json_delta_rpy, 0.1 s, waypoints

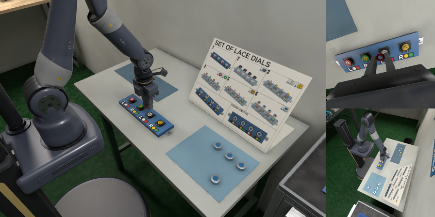R 403 -41 67, 1 1 -100, 1 -100 -1, 25. Base. Camera -6 -703 710, 45 61 -65, 77 -63 -6

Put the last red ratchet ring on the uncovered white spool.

{"arm": {"position": {"x": -5.1, "y": -12.6, "z": -5.4}, "rotation": {"roll": -0.2, "pitch": 0.0, "yaw": -0.1}, "grip": 0.19}, "base": {"forward": -0.2, "left": -0.3, "turn_left": 0.0}}
